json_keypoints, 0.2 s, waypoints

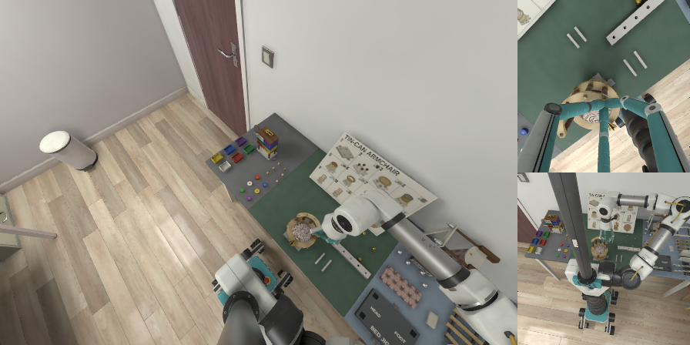R 367 -38 1011, 0 0 -100, -94 -34 0, 0, tips 0 -4 200, 5 4 200, -5 3 199. Base. Camera 112 40 1772, 30 33 -89, 74 -68 0
{"arm": {"points": [366.6, -39.0, 1130.8, 376.3, -35.0, 1010.8, 357.5, -41.9, 1010.7], "thumb": [0.0, -3.8, 200.0], "index": [5.5, 3.6, 199.9], "middle": [-5.1, 3.3, 199.3]}, "base": [0.0, 0.0, 0.000]}

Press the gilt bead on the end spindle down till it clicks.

{"arm": {"points": [367.3, -41.6, 1131.8, 377.0, -37.7, 1011.8, 358.2, -44.5, 1011.8], "thumb": [0.0, -5.8, 198.5], "index": [4.5, 2.6, 197.9], "middle": [-4.6, 2.8, 197.8]}, "base": [0.1, 0.0, 0.000]}
